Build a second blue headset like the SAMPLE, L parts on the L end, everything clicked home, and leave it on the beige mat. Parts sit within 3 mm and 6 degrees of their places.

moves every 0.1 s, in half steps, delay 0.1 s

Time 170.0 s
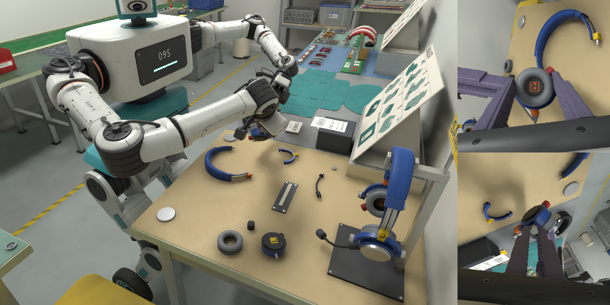C534 R524613451513569571432454557013e450575367 L521620460456550425483577561060e524567578

R498504502500500500510 L500500500496500500500
L500500500
R500502500
R500502500
L500500500500500500500
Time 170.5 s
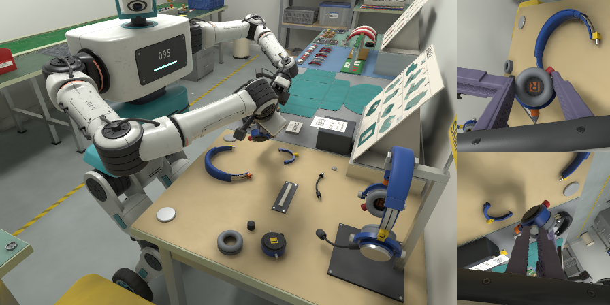C534 R524613451513569571433454558020e450574367 L521620460456549425484578560060e524568578

L500500500
R498498496
R486486476498502502500
R470476450496504506540
R443488432490510518540
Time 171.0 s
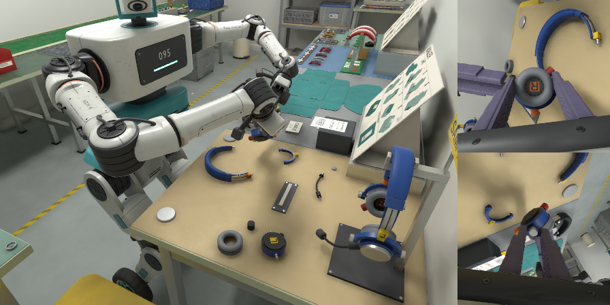C534 R522611447513570570434454559023e448573365 L521620460456549425484578560060e524567578

R419510425482518530540 L496496498500502498500
R407522423474526538540 L486476484494508494500
R405526425470530540527 L472452468486516490500
R407530429468534542500 L462434454474526484500
R407532431464536542500 L456422446462532480500e526500464
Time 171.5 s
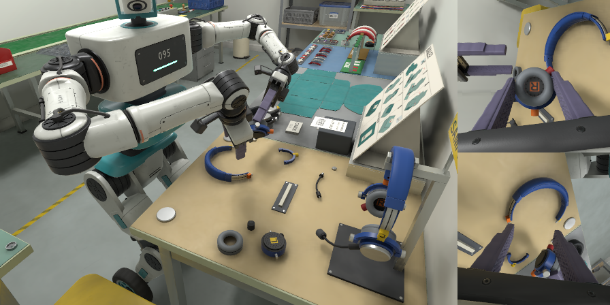C534 R497616425501587549469454583065e431563355 L515611453451545425497585553060e527567574

R407532431462538538500 L454418444452530480500
R409532431462538534500 L456420446446522484500
R417532437464534528500e468474492 L460428452450512488500e508550478
R428530445468530522500 L464436456458504492500e498580484
R428532449470528518500 L468442462464500496500e494582482
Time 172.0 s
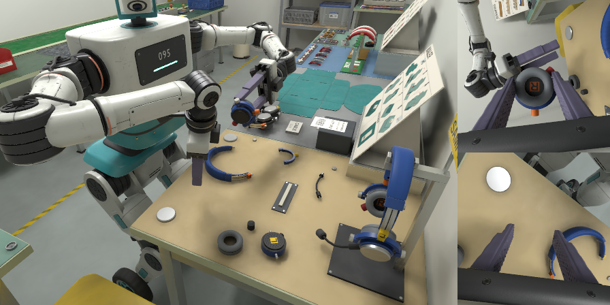C534 R475624409488597523508478597065e422557352 L504592440442521421517598513060e531573568

R420538443472526516500 L476446466472496498500e496556484
R422542447476522512500 L482458474482496498500
R440542460486512506500 L490478486490498498500
R464534478494504502500 L498494496
R484518492498500502500
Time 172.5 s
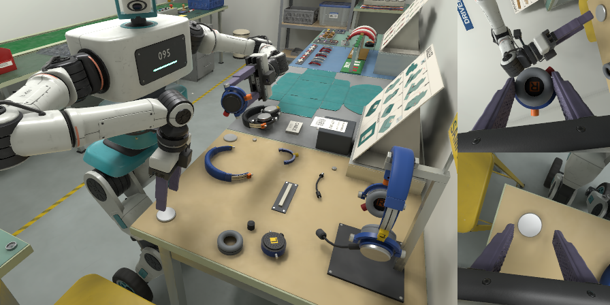C534 R457634396481598506528499596065e410558349 L499581434444507418519598495060e530585564

R496504498
hold
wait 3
R502500500
hold
hold
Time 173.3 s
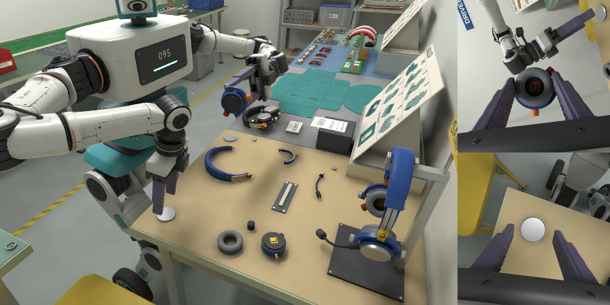C534 R456636395480598506527500596065e408559349 L499582434444507418519598495060e530585564

R496528500
R492554502
R490552502
R492536502
R496518500
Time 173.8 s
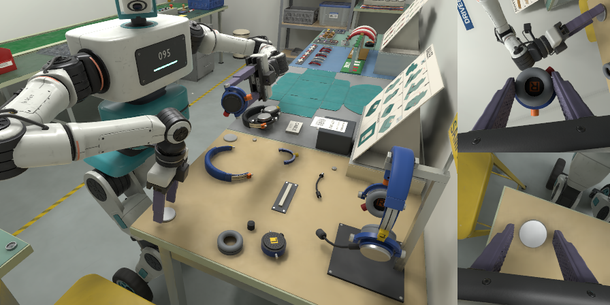C534 R454644396480598506527500596065e408563349 L499582434444507418519598495060e530585564

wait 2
R500500500500500500460
R500500500500500500460
R500500500500500500460
hold
R500498500500500500460
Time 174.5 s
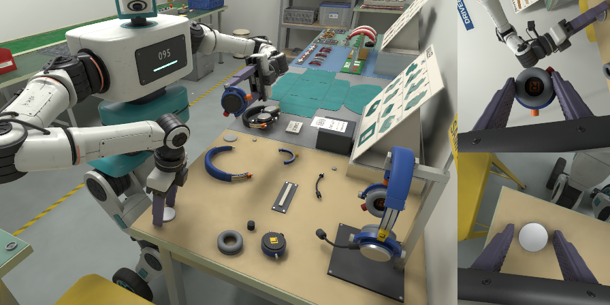C534 R454647396480598506527500596057e408564349 L499582434444507418519598495060e530585564

R500498500500500500490
R500500500500500500490
R500500500500500500490
hold
R500500500
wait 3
R508470504504500498500
R518438508514496498500
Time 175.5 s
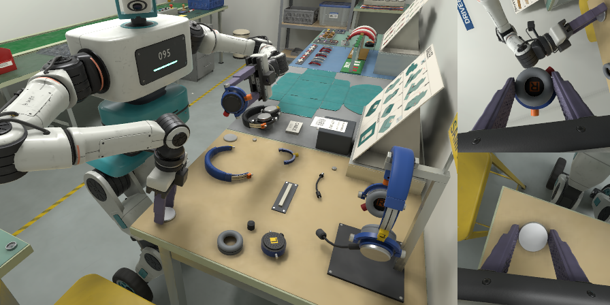C534 R454646396480598506527499596050e408564349 L499582434444507418519598495060e530585564

R534420516532490498500
R548414522548486498500e496484500
R552418524558484492500e496496500
R550426524560484488500e502508500
R546434522560484486500e508516500
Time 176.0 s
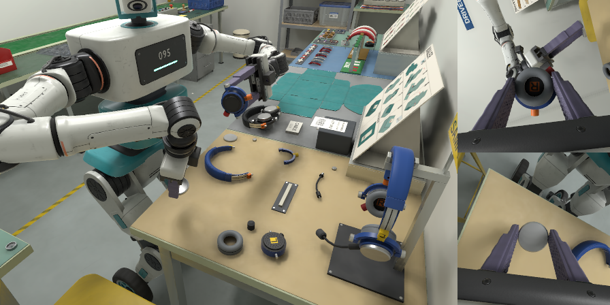C534 R465624401482589541515461591050e406560349 L499582434444507418519598495060e530585564

R548436522558486482500e512520500
R548438524558488480500e516526500
R544438524558490478500e520526502
R546438524558494476500
R550434524558496474500
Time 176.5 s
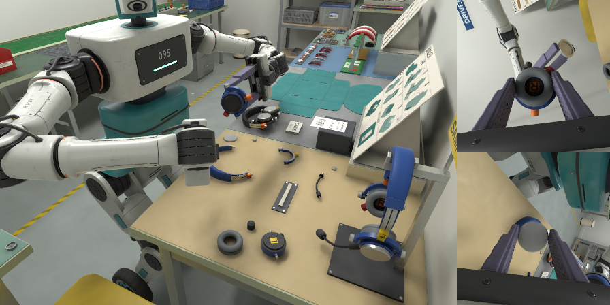C534 R480604407490552585492415552050e411567349 L499582434444507418519598495060e530585564

R552430528556498474500
R556428532554502474500
R558428542548504476500
R556432548538504480500
R542454550520504488500
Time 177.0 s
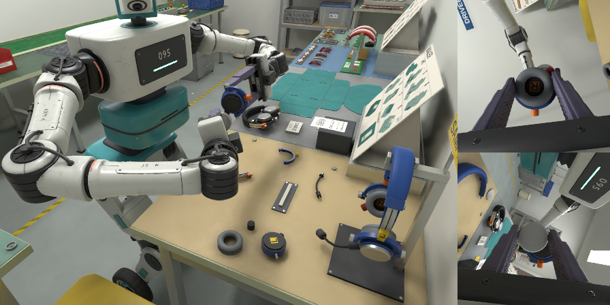C534 R494586416498513599471405511050e419576351 L499582434444507418519598495060e530585564

R522480544506502496500e516496504
R508492526e510496502
R502498508e502498500
hold
R500502500
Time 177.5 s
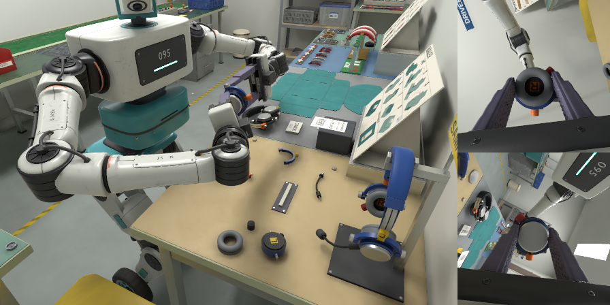C534 R498581423499507600468405506050e424577353 L499582434444507418519598495060e530586564

hold
R500502502
R498502504
R498500506
R500500506500502500500
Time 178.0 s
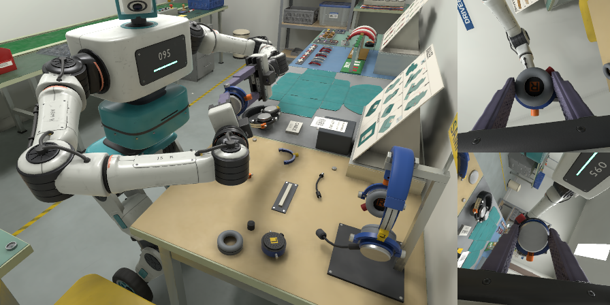C534 R498582424499507600468405506050e424577353 L499582434444507418519598495060e530586564

R502500508
R502500510
R502500514 L498500494
R500500516 L498498488500498500500
R500500526500498500500 L496498482e502514486
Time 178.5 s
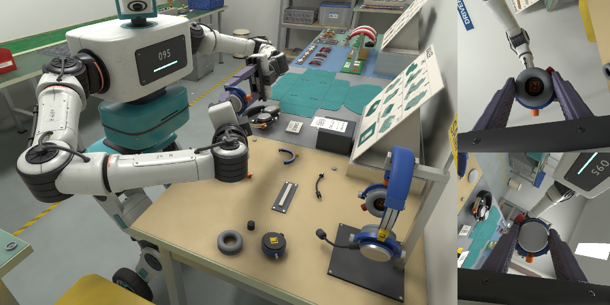C534 R498582426500507600468405507050e424577353 L499582434443507418519598496060e530586563

R500500534 L494498476498496502500e502520484
R500500536 Le506510480
hold
R500500534
hold
R500500532
R500500526 L496498484e504508482
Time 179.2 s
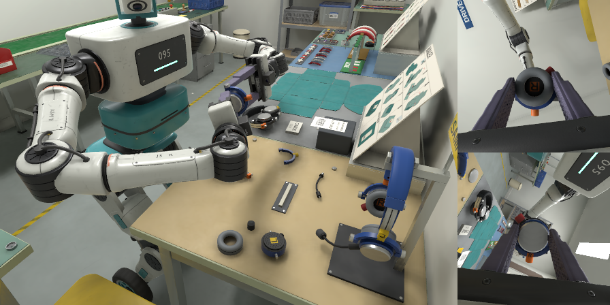C534 R499582426500508600469405507050e423577353 L499582433444507417519598496060e530587563

R500500516 L496498490500500500500e500516490
R500500508500498500500 L498500496
R498502502500500500540 L498500500
R498500500500500500540 L498500500500502500500
R500500500500500500540
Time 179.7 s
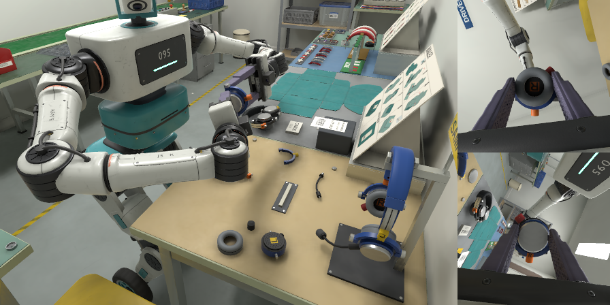C534 R498582426500507600469405507050e424577353 L499582434444507417519598496060e529589563

R500500500500500500540
R500500500500500500540
R500500500500500500540
R500500500500500500521
R500500500
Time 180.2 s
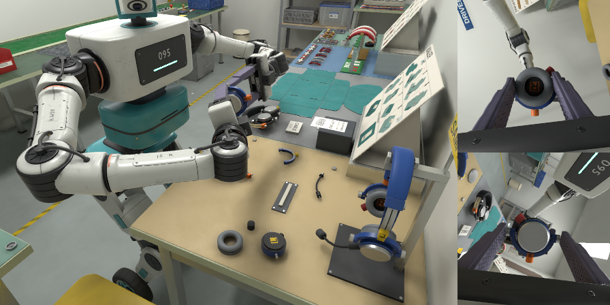C534 R498582426500507600469405507090e423577353 L499582434444507418519598496060e529589563

hold
hold
R502500502500502500500
R504500512504514498500
R508500522510526498500
